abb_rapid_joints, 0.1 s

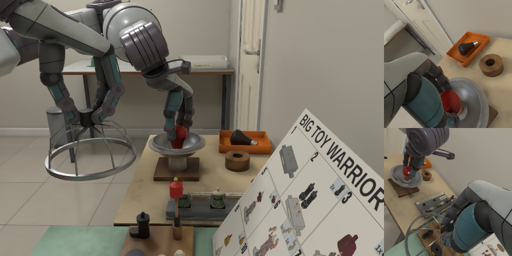R joints 144 34 -80 132 82 -76 63, 522 78 270, 0 0 -100, 76 65 1, 14, tips 21 40 153, 30 75 155, 6 73 155. L joints 159 70 -121 131 73 -109 134, 577 405 123, -2 -2 -100, -18 -98 2, 48, tips 21 -21 153, 30 -89 155, 5 -89 154. Torso joints 282. Camera 803 -352 416, -23 91 -34, 97 24 -1
T_ROB_R: MoveAbsJ [144.0,34.3,-80.1,132.2,81.7,-76.0,62.8], vmax, fine, tool0;
T_ROB_R: g_MoveTo 13.6;
T_ROB_R: Set_thumb [21.1,39.7,153.3];
T_ROB_R: Set_index [29.8,74.6,154.8];
T_ROB_R: Set_middle [5.8,72.8,154.7];
T_ROB_L: MoveAbsJ [158.6,69.7,-121.1,130.7,73.5,-109.4,134.0], vmax, fine, tool0;
T_ROB_L: g_MoveTo 47.5;
T_ROB_L: Set_thumb [21.4,-21.3,153.1];
T_ROB_L: Set_index [30.0,-89.2,154.6];
T_ROB_L: Set_middle [5.4,-89.3,154.4];
Set_torso [281.9];

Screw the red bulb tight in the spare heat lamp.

T_ROB_R: MoveAbsJ [144.1,34.3,-80.1,132.2,81.8,-76.1,62.8], vmax, fine, tool0;
T_ROB_R: g_MoveTo 0.0;
T_ROB_R: Set_thumb [21.5,53.6,149.3];
T_ROB_R: Set_index [29.3,64.1,151.8];
T_ROB_R: Set_middle [5.6,68.7,152.7];
T_ROB_L: MoveAbsJ [158.5,78.2,-118.7,136.1,62.4,-99.1,107.5], vmax, fine, tool0;
T_ROB_L: g_MoveTo 32.8;
T_ROB_L: Set_thumb [22.3,-39.0,150.4];
T_ROB_L: Set_index [29.7,-77.6,152.4];
T_ROB_L: Set_middle [5.9,-81.8,152.4];
